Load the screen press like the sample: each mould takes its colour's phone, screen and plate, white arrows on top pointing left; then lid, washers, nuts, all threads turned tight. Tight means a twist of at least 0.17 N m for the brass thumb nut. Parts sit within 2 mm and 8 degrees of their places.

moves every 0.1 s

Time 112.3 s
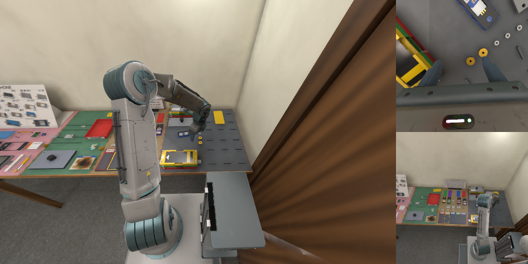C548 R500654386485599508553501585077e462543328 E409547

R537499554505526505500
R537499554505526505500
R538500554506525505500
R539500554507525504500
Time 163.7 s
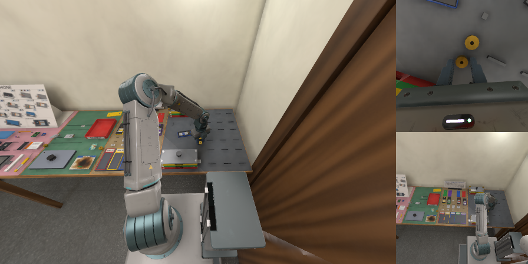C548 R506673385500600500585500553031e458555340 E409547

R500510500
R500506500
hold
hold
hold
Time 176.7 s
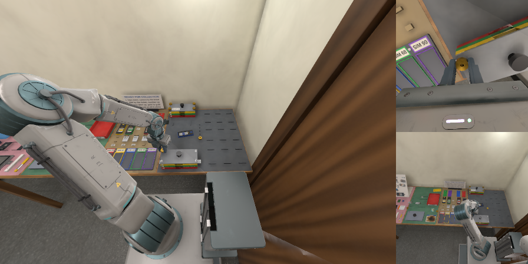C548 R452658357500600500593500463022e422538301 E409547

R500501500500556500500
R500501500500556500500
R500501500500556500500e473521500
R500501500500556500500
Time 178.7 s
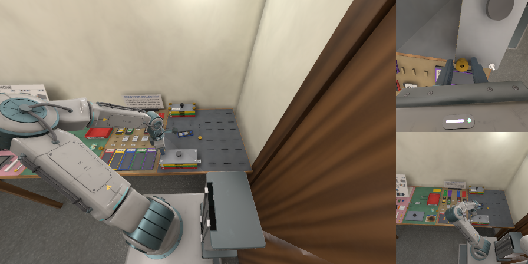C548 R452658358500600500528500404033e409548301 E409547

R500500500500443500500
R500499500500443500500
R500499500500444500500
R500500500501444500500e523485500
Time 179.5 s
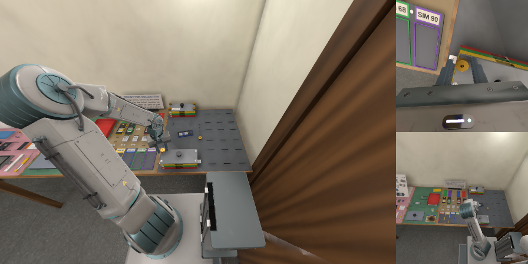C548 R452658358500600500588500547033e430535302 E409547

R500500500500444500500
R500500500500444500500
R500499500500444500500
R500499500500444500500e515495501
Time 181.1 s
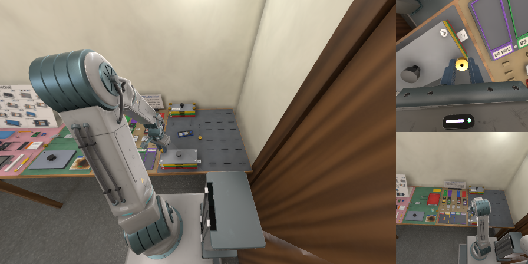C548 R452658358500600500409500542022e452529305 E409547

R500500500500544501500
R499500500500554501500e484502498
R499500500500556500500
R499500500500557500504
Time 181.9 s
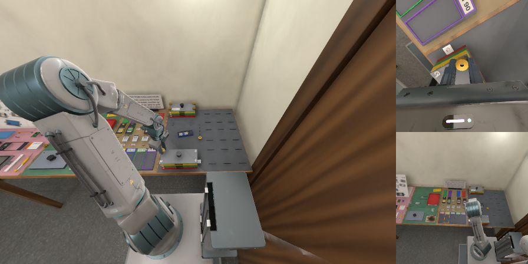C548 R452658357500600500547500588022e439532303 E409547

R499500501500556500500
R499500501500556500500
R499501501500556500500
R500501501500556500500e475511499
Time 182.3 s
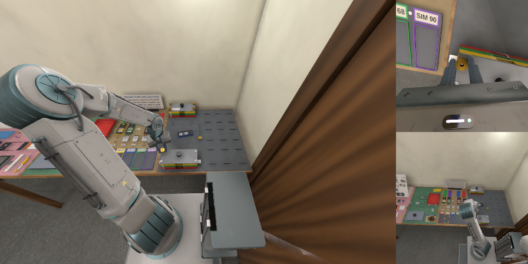C548 R452658357501600500594499534022e430535302 E409547

R500501501500556501500
R500501501500556500500
R500501501500556500500e472517499
R500501501500557500500
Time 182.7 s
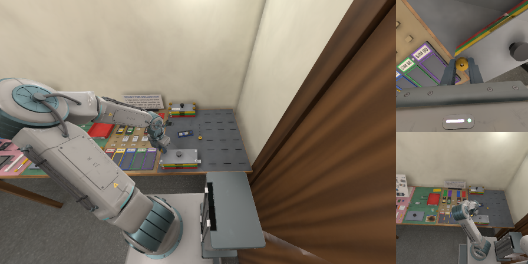C548 R452658357500600500588500453022e419541301 E409547

R500501501500557500500
R500501500500556500500e473521500
R501501500500556500500
R501501500500556500500
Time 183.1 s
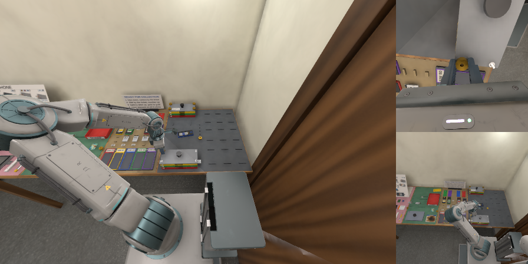C548 R452658358500600500514500401022e408549300 E409547

R501501500500556500500e476525501
R501501500500556500500
R501501500500557500500
R501501500499557500500e481524502
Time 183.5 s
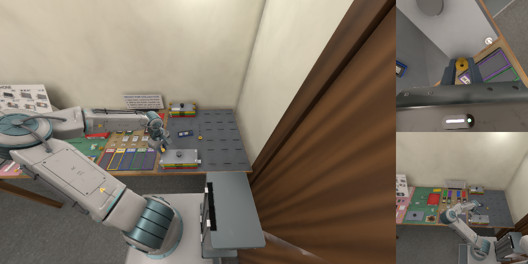C548 R452658358500600501436500423022e398559301 E409547

R501501499499553500500
R501502499500533500500
R501502499500508500511
R501502499500479500500
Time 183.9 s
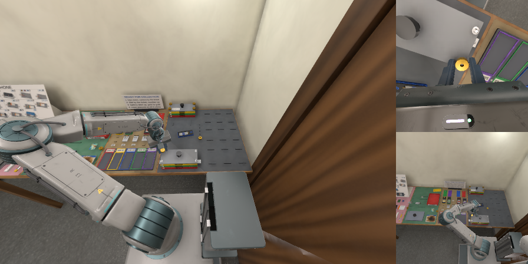C548 R452658358500600501412500452027e395564301 E409547

R501502499500456499500e511485500
R500500500500445499500
R500500500500443500500
R500499500500443500500e520478499
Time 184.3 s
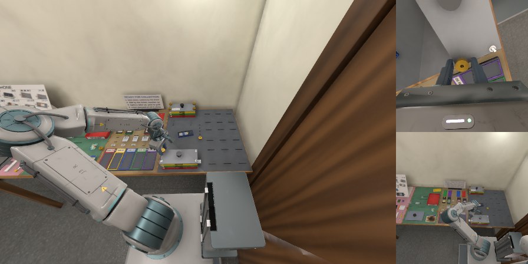C548 R452659358500600500476500403033e401556301 E409547

R500499500500444500500
R499500500500444500500
R500500500500444500500
R500499500500444500500e523481500
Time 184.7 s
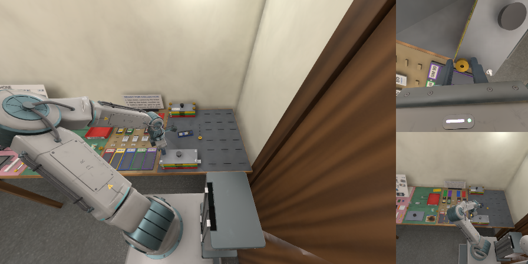C548 R452659358500600500556500417033e411547301 E409547

R500499500500444500500
R500500500500444499500
R501500500500444500500
R500499500500444500500e525486501
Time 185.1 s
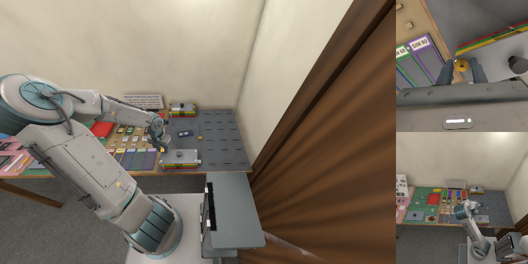C548 R452659358500600500599500486033e422539302 E409547

R500499500500444500500
R500500500500444500500
R500500500500444500500
R500500500501444500500
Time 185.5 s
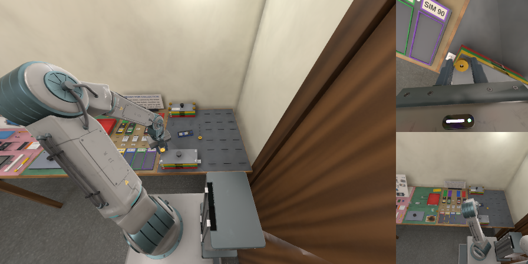C548 R452658358500600500576500564033e432534302 E409547

R500499500501444500500e518493501
R500499500500444499500
R500500500500444499500
R500500500500444500500
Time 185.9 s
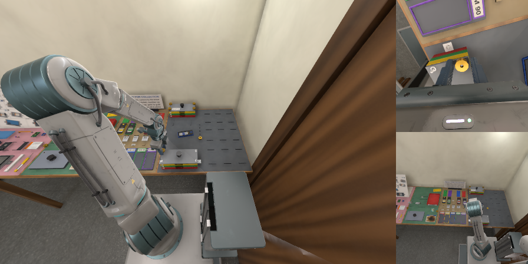C548 R452659358500600500503500600033e441531303 E409547

R501500500500444500500
R500499500500444500500
R499500500500444500500
R500500500500444500500
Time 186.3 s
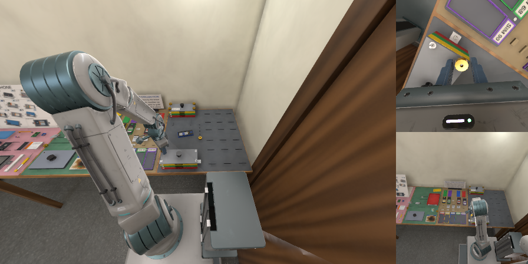C548 R452659358500600500428500569033e448530304 E409547

R500500500500448500500
R500500500501467500500
hold
hold
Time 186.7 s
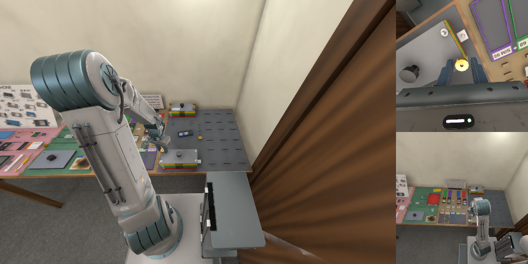C548 R452659358500600501407500536033e452529305 E409547

hold
R500500500499524500482
R500500500499547500500
R500500500500555500500
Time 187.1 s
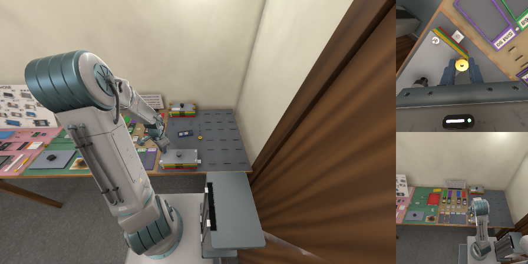C548 R452659358500600500431500572023e450529305 E409547

R500500500500556500500
R499500500500556500500
R499500500500556500500
R499500500500556500500e480504498
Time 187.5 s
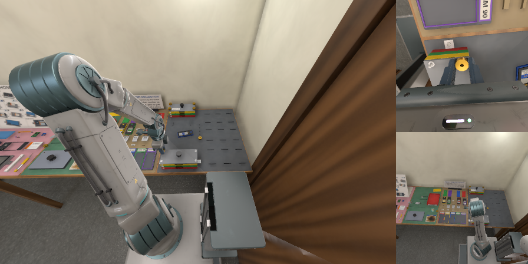C548 R452659357500600500507500600023e444530304 E409547

R499500500500556500500
R499500500500556500500
R499500500500556501500
R500500501500557501500e478508497
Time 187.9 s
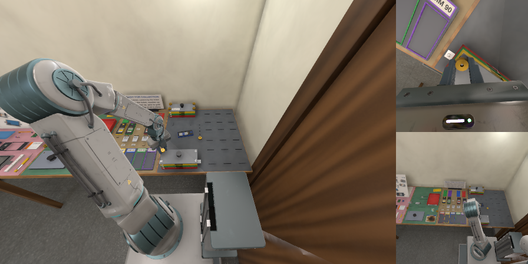C548 R452659357500600500579500562023e436533303 E409547

R500500501500557500500
R500500501500556500500
R500500501500556500500
R500500501500556500500e473514499
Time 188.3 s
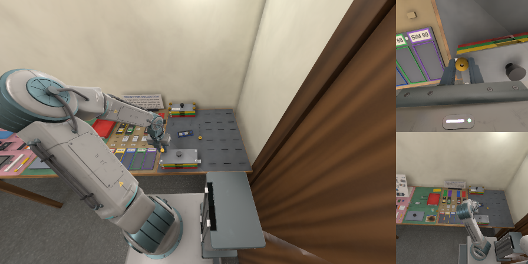C548 R452658357500600500598500482023e426537302 E409547

R500500501500556500500
R500501501500556500500
R500501500500556500500
R500501500500556500500e472521499
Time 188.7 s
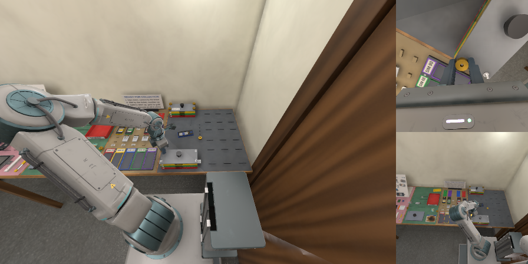C548 R452658357500600500553500415023e415544301 E409547

R501501500500557500500
R501501500500557500500
R501501500500556500500e476524501
R501501500500556500500
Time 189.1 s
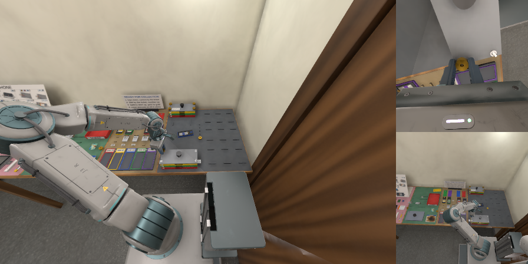C548 R452658358500600501473501404023e404553301 E409547

R501501500499556500500
R501501500499556500500e480524502
R501501500499553500500
R501501499500533499500
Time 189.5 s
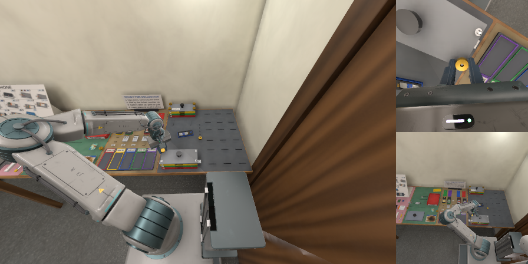C548 R452658358500600500413500450023e396563301 E409547

R501502499500508499510
R501502499500479500500
R500501500500456500500e512484500
R500499500500446500500
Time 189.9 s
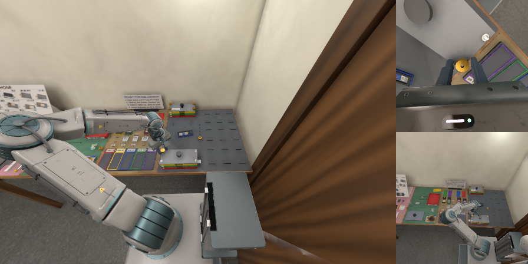C548 R452659358500600500439500421033e397560301 E409547

R500500500500444499500
R500500500500443500500e520478499
R500499500500443500500
R500499500500444500500
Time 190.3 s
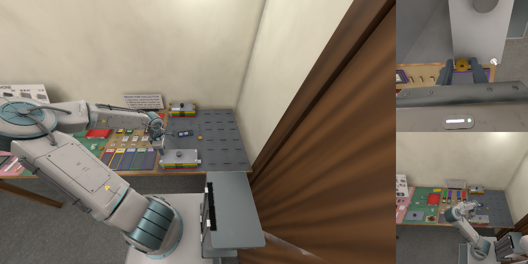C548 R452659358500600500518500402033e406551301 E409547

R500500500500444500500
R500500500500444500500e523481501
R500499500500444500500
R500499500500444500500
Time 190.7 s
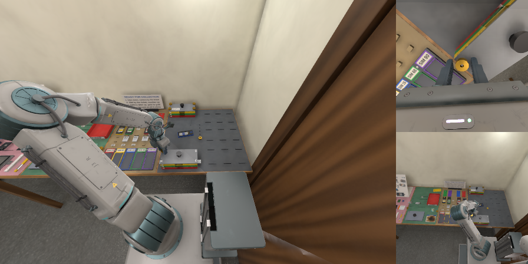C548 R452659358500600500579500439033e417542302 E409547

R500500500500444500500
R500500500501444500500e524487501
R500499500501444500500
R500499500500444499500
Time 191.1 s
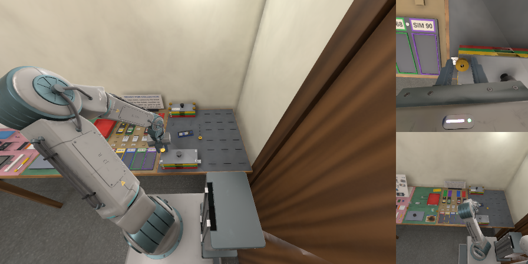C548 R452659358500600501596500528033e428536302 E409547

R500500500500444499500
R500500500500444500500
R500500500500444500500
R500499500500444500500
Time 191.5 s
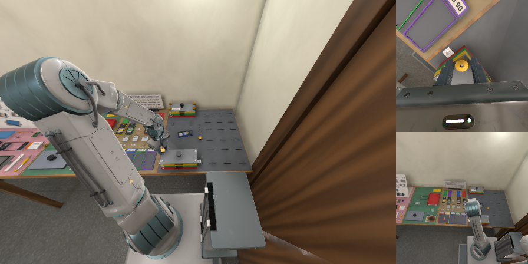C548 R452659358500600500553500585033e438532303 E409547

R500499500500444500500e516496501
R500500500500444500500
R500500500500444500500
R500500500501444500500
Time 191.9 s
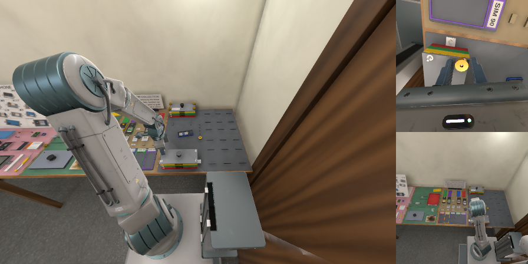C548 R452659358500600500462500593033e445530304 E409547

R500500500501448500500
R500499500500467499500
hold
R499500500500499500500
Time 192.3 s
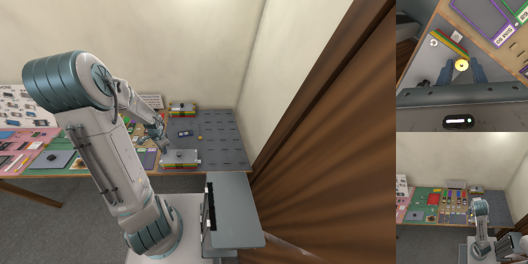C548 R452658358501600500429500571033e449529304 E409547

hold
R500500500500504500482
R500500500500523500500
R500501500500544501500
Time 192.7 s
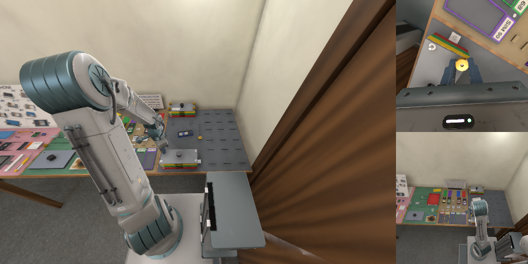C548 R452658358501600500447500585022e448530304 E409547

R500501500500555501500
R500501500500557500500e480504498
R500501500500557500500
R499501500500557500504
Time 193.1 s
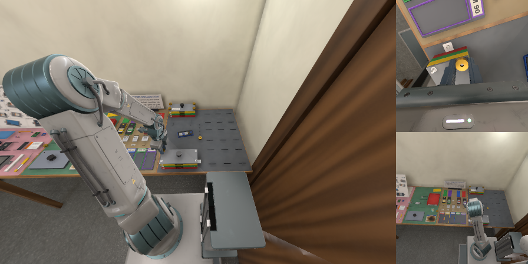C548 R452659357500600500528500596022e441531303 E409547

R499501500500557500500
R500501500500556501500
R500501500500556501500e477509499
R500501500500557500500
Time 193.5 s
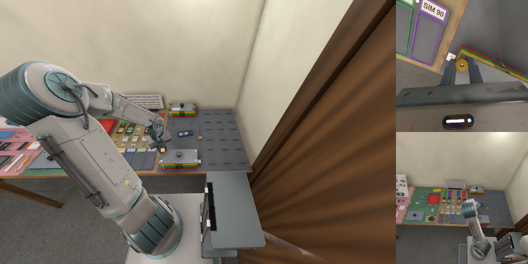C548 R452659357500600500590500544022e433534302 E409547

R500501500500557500500
R500501500500557500500
R500501500500557500500
R500501500500557500500e471517500
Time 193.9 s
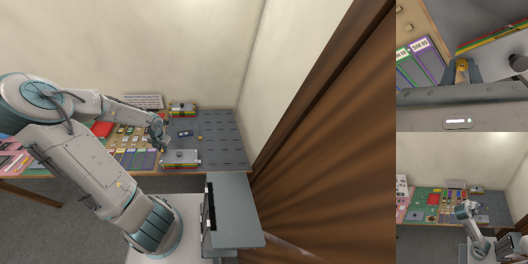C548 R452659357500600501593500463022e423538301 E409547

R500501500500556500500
R500501500500556500500
R500501500500557501500e473522500
R500501500500557501500
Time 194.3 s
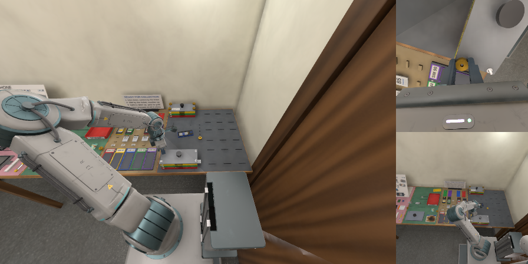C548 R452659357500600500544500410022e411547301 E409547

R500501500500557500500
R500500500500500500500
hold
hold
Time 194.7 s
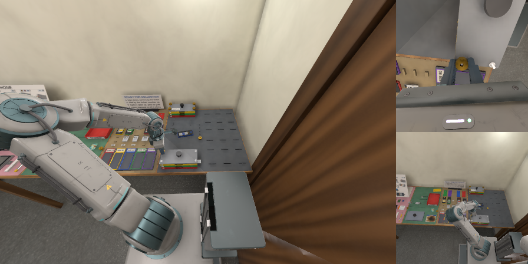C548 R452659358500600500524500403023e408548301 E409547

hold
hold
hold
R501500500500502500500
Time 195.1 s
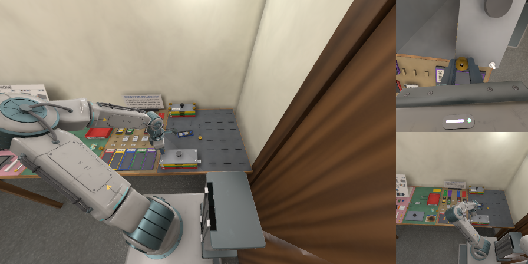C548 R452659358500600500525500403022e409548301 E409547

R501500500500504500500
hold
hold
hold
R501500500500508500490e493506499
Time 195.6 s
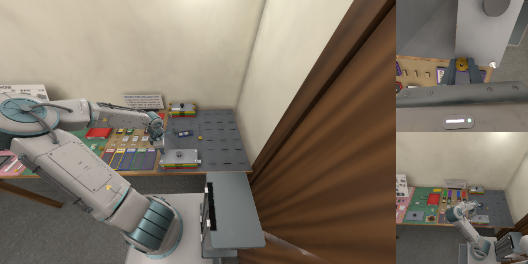C548 R452659358500600500522500402022e409548301 E409547

R501500500500513500500
R501500500500511499500
hold
R501500500500502500500
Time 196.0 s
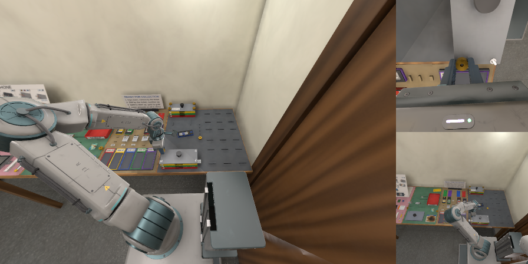C548 R452658358500600500510500401022e406551301 E409547

hold
hold
R501500500500501500510
hold
hold
